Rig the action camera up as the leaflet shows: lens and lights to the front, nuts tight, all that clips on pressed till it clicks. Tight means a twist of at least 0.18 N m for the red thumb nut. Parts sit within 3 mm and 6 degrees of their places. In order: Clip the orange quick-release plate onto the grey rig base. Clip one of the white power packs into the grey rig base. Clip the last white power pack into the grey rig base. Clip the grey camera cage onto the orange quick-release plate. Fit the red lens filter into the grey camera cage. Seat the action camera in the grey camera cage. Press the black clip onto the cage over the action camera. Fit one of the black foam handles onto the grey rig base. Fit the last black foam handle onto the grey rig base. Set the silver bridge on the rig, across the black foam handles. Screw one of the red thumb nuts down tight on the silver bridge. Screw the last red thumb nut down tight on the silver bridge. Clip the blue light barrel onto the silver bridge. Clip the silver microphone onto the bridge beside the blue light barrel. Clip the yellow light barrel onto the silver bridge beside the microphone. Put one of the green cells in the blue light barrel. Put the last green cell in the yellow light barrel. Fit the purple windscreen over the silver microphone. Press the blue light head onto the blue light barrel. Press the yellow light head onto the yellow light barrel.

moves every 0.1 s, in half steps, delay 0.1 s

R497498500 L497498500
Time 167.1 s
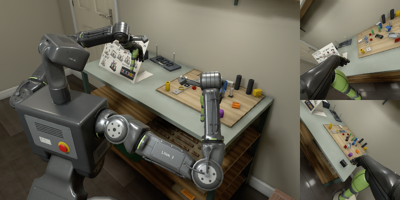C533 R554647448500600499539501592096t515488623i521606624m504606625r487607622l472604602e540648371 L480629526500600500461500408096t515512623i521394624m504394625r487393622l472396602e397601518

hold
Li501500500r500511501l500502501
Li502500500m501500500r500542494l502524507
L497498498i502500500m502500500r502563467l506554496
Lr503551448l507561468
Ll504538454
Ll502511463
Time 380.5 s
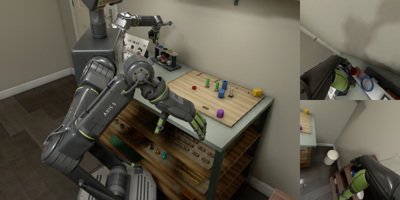C533 R517612378500600500600500499096t515488623i521606624m504606625r487607622l472604602e442615361 L510664702500600501523501403032t515475624i523427626m506430625r490460566l479461559e459604628

L484500531m500504499
L435494505m500501500
L423492482
L452494462
L502496458t495495499
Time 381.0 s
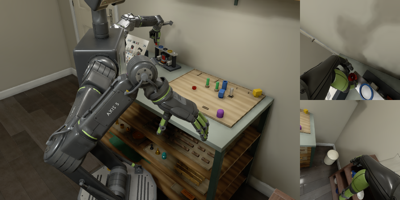C533 R518612378499600500600501499096t515488623i521606624m504606625r487607622l472604602e441615361 L507665706500600500522500402032t519479625i524432625m506431625r490460566l479461559e458603628

L561500481t499499500
L582502514i500501500
L561504533t501500500
L511502536
L452496518
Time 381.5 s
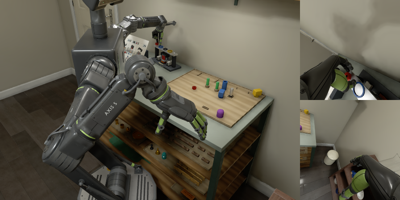C533 R518612378499600500600501499096t515488623i521606624m504606625r487607622l472604602e441614361 L516665705500600500522500402029t515475624i523431625m506430626r490460566l479461559e468607626

L424494491
L439494467
L476496454t494496499
L538498471
L580500504t500499500
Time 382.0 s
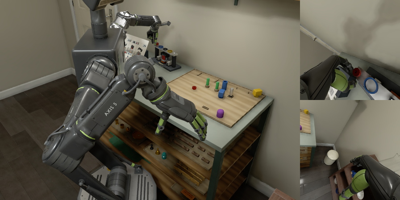C533 R517612378499600500600501499096t515488623i521606624m504606625r487607622l472604602e441615361 L505665702500600500522500402029t515476624i523432625m506431625r490460566l479461559e454600628

L574502527
L533504538e578522484
L471500525e500494500
L430492501
L427492478
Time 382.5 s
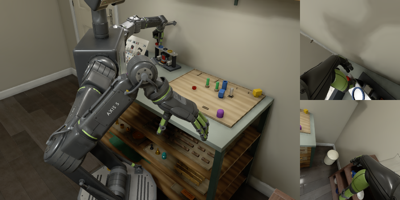C533 R519612378499600500600501499096t515488623i521606624m504606625r487607622l472604602e441614361 L512666707500600500522500402029t516475624i523431625m506431625r490460566l479461559e462605627

L460494459t495498500
L514496463t496496499
L569500490t499499500
L583500519
L550504535
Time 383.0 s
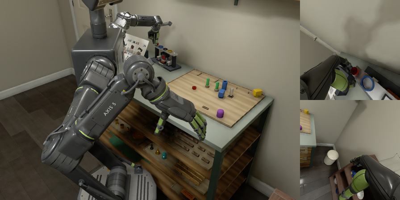C533 R517612378500600500600500499096t515488623i521606624m504606625r487607622l472604602e441614361 L509665702500600501523501403030t515475624i523427626m506431625r490460566l479461559e458603628

L494502532
L444496512
L423494490
L447494465
L488494455t495495499
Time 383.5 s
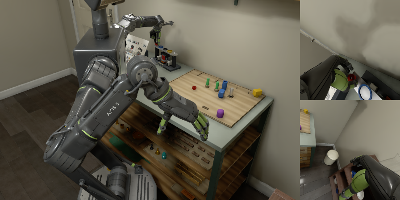C533 R518612378499600500600501499096t515488623i521606624m504606625r487607622l472604602e441615361 L508666706500600500521500402033t519479625i523431625m506431625r490460566l479461559e459604628

L551500475
L582500510t500499500
L569504530
L521504537t501501500
L462498522
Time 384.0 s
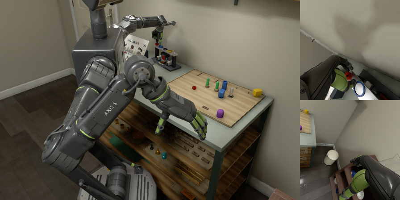C533 R518612378499600500600501499096t515488623i521606624m504606625r487607622l472604602e441614361 L516665705500600500522500402029t514475624i523431625m506430626r490460566l479461559e467607626

L425494497
L435494472
L467496455t494496499
L527498464
L576500497
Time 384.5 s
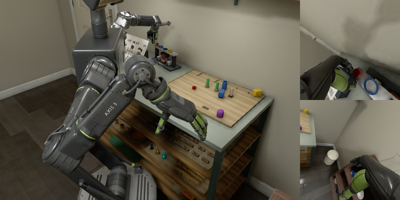C533 R517612378499600500600501499096t515488623i521606624m504606625r487607622l472604602e441615361 L505665702500600501522500402030t516476624i523431625m506431625r490460566l479461559e454600628

L579502524
L541504538
L483500530
L437498504
L424494481
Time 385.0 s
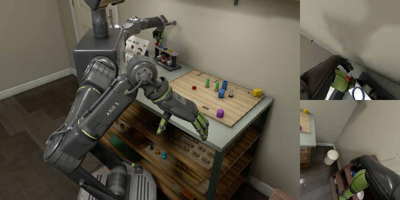C533 R519612378499600500600501499096t515488623i521606624m504606625r487607622l472604602e441614361 L515666708500600500522500402029t514475624i523431625m506431625r490460566l479461559e469609626

L452494462
L500496460
L562500482
L584500513
L558504532e590544486
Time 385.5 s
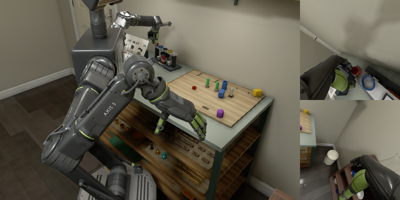C533 R517612378500600500600500499096t515488623i521606624m504606625r487607622l472604602e441614361 L511665703500600501523501403032t515475624i523428626m506429626r490460566l479461559e463606627

L508504535
L455500519t503499501
L426498495
L456494483
L505494482t495496499
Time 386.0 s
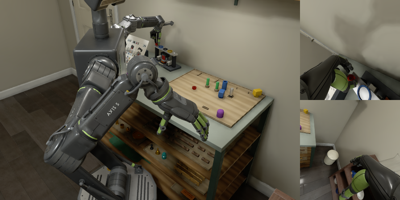C533 R518612378499600500600501499096t515488623i521606624m504606625r487607622l472604602e441615361 L509666706500600500521500402033t520479625i523431625m506431625r490460566l479461559e461605627

L530498488t497495499
L520500494t499498499
hold
Lt500501500
hold
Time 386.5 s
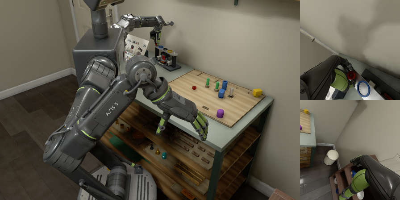C533 R518612378499600500600501499096t515488623i521606624m504606625r487607622l472604602e441615361 L511666704500600500522500402028t515474624i523431625m506431625r490460566l479461559e460605627

hold
L482496483
L474498469
L514498484
L564498507
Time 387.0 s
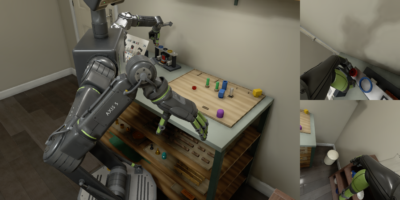C533 R518612378499600500600501499096t515488623i521606624m504606625r487607622l472604602e442615361 L507666701500600501522501403032t514475624i524426626m506431625r490460566l479461559e457602628

L559500529i500507499
L519502538
L464502522i500501500
L430498497i500499500
L435494472
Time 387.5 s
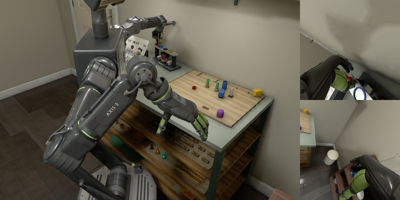C533 R519612378499600500600501499096t515488623i521606624m504606625r487607622l472604602e441615361 L513666708500600500522500402029t514476624i524432625m506431625r490460566l479461559e467608626

L467494455t495496499
L525496465
L575498495t500499500
L579502524
L541506538i500505499
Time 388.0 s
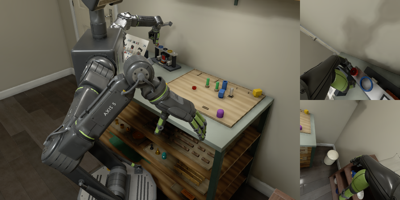C533 R517612378500600500600500499096t515488623i521606624m504606625r487607622l472604602e442615361 L512665703500600500523500403032t514475624i524429626m506427626r490460566l479461559e465608627

L483502530
L438500506
L427494485
L455494462
L499496458t495495499
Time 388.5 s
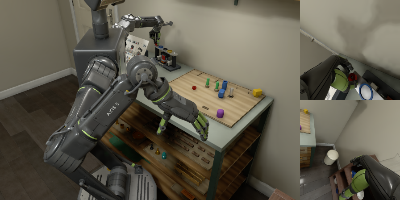C533 R518612378499600500600501499096t515488623i521606624m504606625r487607622l472604602e441615361 L507666706500600500522500402033t519480625i524432625m506431625r490460566l479461559e459604628

L559500482t499498500
L582500514i500501500
L558504532t501500500i500505499
L507504533i500502500
L454502517
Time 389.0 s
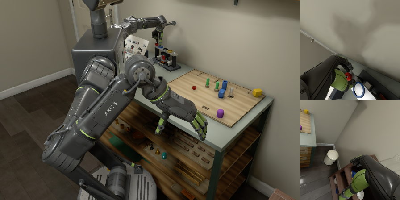C533 R518612378499600500600501499096t515488623i521606624m504606625r487607622l472604602e441614361 L516665705500600500522500402029t513475624i524431625m506430626r490460566l479461559e468610626

L423496494
L440492469
L478494455t494495499i500499500
L540498470
L580500504
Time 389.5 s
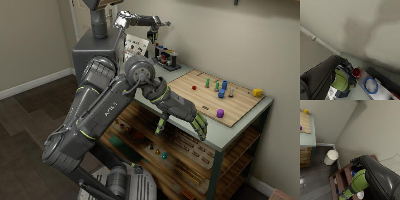C533 R517612378500600500600500499096t515488623i521606624m504606625r487607622l472604602e442615361 L505666701500600501522501403030t515475624i524430626m506431625r490460566l479461559e456601628

L571504526i500504499
L529506539
L472502527t502501500i500501500e503494501
L433498502
L427494478
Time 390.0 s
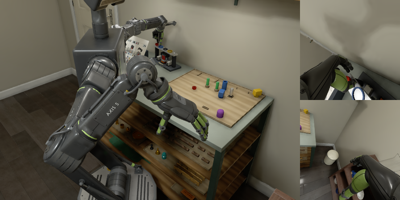C533 R519612378499600500600501499096t515488623i521606624m504606625r487607622l472604602e441615361 L514666708500600500522500402028t514475624i523431625m506431625r490460566l479461559e468610626

L458496456
L509496461t493497500
L566498489t498499500
L581500520t500499500
L549506537i501506499
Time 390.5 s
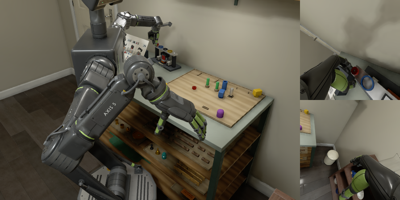C533 R517612378500600500600500499096t515488623i521606624m504606625r487607622l472604602e442614361 L511665703500600501523501403032t514475624i523428626m505429626r490460566l479461559e464608627

L498504534i500502500
L451502512
L425494493
L456492483
L504494483
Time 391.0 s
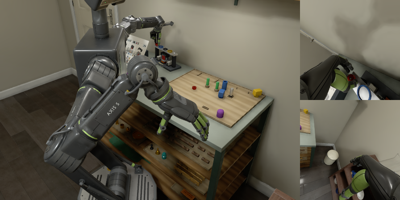C533 R518612378499600500600501498096t515488623i521606624m504606625r487607622l472604602e441615361 L507666706500600500522500402033t521480625i524432626m506431625r490460566l479461559e458604628

L529498486t495495500
L522502493t498498500
Lt500499500
Lt501500500
Lt501497500i500503500m500502500
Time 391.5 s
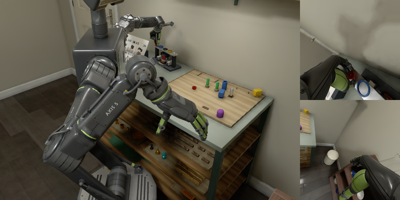C533 R518612378499600500600501499096t515488623i521606624m504606625r487607622l472604602e441614361 L511666704500600500522500402028t514475624i524432626m506431625r490460566l479461559e460606627

Lt500495500i500506500m500505500
Lt500495500m500505500
Lt500495500i500506500m500500499
L502498499t501492498i499504499m500504498
Lt502481494i498509497m500510496r500500497l500499498
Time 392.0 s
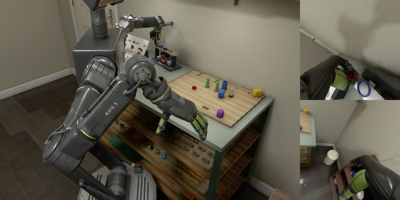C533 R518612378499600500600501499096t515488623i521606624m504606625r487607622l472604602e441614361 L510666704500600500522500402021t515471625i524436626m506433626r490460566l479461559e460606627

Lt503474490i498513495m499515495l501500497
L500496500500512500500t503479492i499510496m499512496r500500497l501499497
L499496498500526500500t503478492i499511496m499513495r500500497l501499498
L499496498500534500500r500500497l500500498
L499496498500536500500i498510497r500500497l500500498
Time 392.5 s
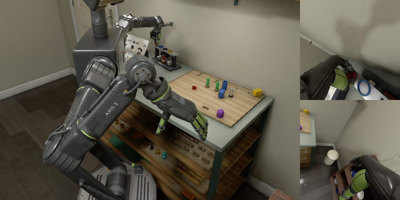C533 R518612378499600500600501499096t515488623i521606624m504606625r487607622l472604602e441614361 L510666704500600500509500400017t516469624i524438625m505435625r490460562l479460556e457602628

L500496500500536500500
L502496499500538500500t499475491i498511497r500499497l500499498
L502496499500538500500t498472489i498513495m500512495l500499498
L502496499499536498500t497470487i498515495m500513495l500499498
L502496499500526500500i498516494r499499498l500499498
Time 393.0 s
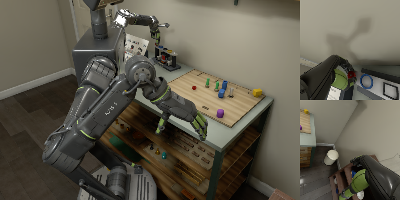C533 R518612378499600500600501499096t515488623i521606624m504606625r487607622l472604602e441614361 L510666704499600500478500402016t519469624i524438625m505437625r491459558l479459553e453597628

hold
Lt496470486i497515494m501513494
Lt495470487r500498499
hold
L502496499502508499500
L501496497502520499500
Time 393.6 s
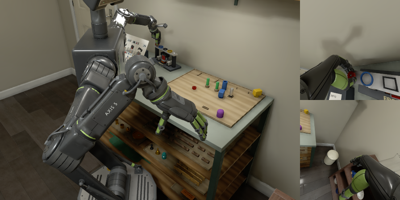C533 R518612378499600500600501499096t515488623i521606624m504606625r487607622l472604602e441614361 L510666704499600500466500406016t519469624i523439625m505437625r490457556l478458551e452596628

L501496497500526500500t493470487i498514495
L501496497500526500500
L502496496500526500500
L502496499500526500500
L502496499500520500500t492471487m500512495
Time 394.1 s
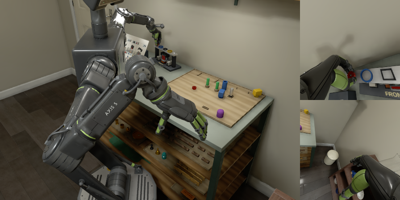C533 R518612378499600500600501499096t515488623i521606624m504606625r487607622l472604602e441614361 L510666704500600500448500414016t519469624i524438625m505437625r490457556l478458551e451595628

hold
hold
Lt496474489i498512495m500511495
Lt496488496i499506498m501505498
Lt500501500i500499500m501500500
Lt500503500i500497500m500497500
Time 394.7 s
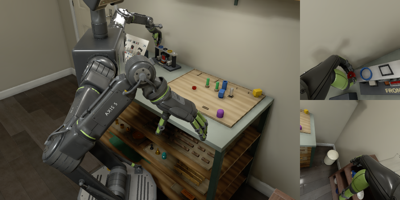C533 R518612378499600500600501499096t515488623i521606624m504606625r487607622l472604602e441614361 L510666704500600500441500419017t519469624i524438625m505437625r490457556l478458551e451596628

Lt499504500i500495500m500495500
L501496497t498512500i500487500m500487500r500501502l500501501
Lt496517499i500485500m501486500r500502506l501502505
Lt497512500m501490500r500501504l500501504
Lt498505500i500495500r500503504l500501503
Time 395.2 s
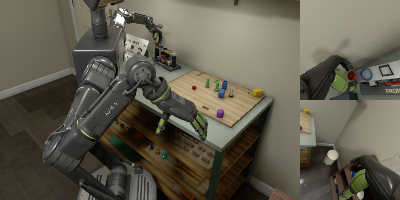C533 R518612378499600500600501499096t515488623i521606624m504606625r487607622l472604602e441614361 L511666704500600500441500419046t517484624i524424625m505423625r490459559l479460554e451596628

Lt499500500r500502504l500500502
Lt499499500
L501480494
L503454489t499497500i500502500m500502500r500499503l501501503
L509448459500520500500t500495500i500505500m500505500r500499502
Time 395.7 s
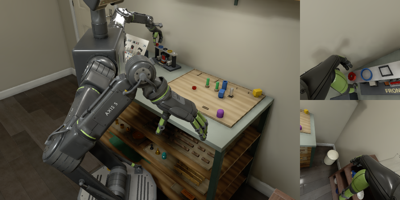C533 R518612378499600500600501499096t515488623i521606624m504606625r487607622l472604602e441614361 L511663704500600500441500419050t515486624i524421625m506421625r490461564l478460557e451595628

L519462417500546500500t500495500e447460491
L526480387500562500500t500499500i500500501m501500500l500500501
L529494373498568501500t500490499i499504500m500504499r500500499l500500499
L530504370498570501500t500499500i500501500m500501500r499500500l500500501
L533504368497570499500t501489499i499507499m500507499r500500498l500500499
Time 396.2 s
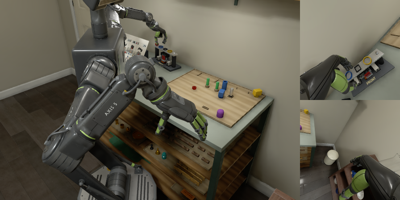C533 R518612377499600500600501499096t515488623i521606624m504606625r487607622l472604602e441614361 L516657678499600501410500456037t515478624i523426626m506426625r490460566l479461559e438586625

L533504368497570499500t500503501i501500500m500500501r500500501l500500501
L534504370498570501500i500499500
L532502374498568501500r500500501
L531502377497566499500i500499500
L527502396499556498500
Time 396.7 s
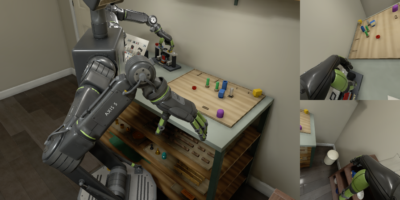C533 R518612378499600500600501499096t515488623i521606624m504606625r487607622l472604602e441614361 L524658643500600501402500518037t515479625i523427625m506427625r490460566l478461560e434588625

L520502423499542498500
L511500458498524501500
L504498483
hold
L500500500
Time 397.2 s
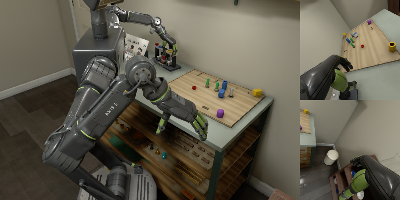C533 R518612378499600500600501499096t515488623i521606624m504606625r487607622l472604602e441614361 L528658629500600500410500544038t515480625i524427625m506427625r490460566l478461560e437591626

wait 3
L503500501
hold
L500500500
hold
hold
B501499500
